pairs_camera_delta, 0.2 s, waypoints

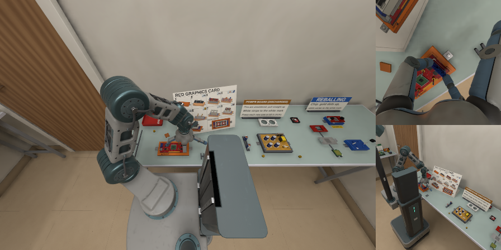R -20 126 786, 0 61 79, 2 79 -61, 39, tips 0 -30 161, 129 0 133, 0 28 158, -108 0 146. Base. Head -90 52. Camera 746, 0 -62 -79

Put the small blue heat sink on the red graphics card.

position x=+0 y=+5 z=+6 rotation rx=+0.1 ry=+0.1 rz=+0.0 grip=-14 thumb thumb_x=+0 thumb_y=+7 thumb_z=-2 index index_x=+0 index_y=+0 index_z=+0 middle middle_x=+0 middle_y=-11 middle_z=-4 ring ring_x=+0 ring_y=+0 ring_z=+0 | base forward=+1 left=+0 turn_left=+0.0
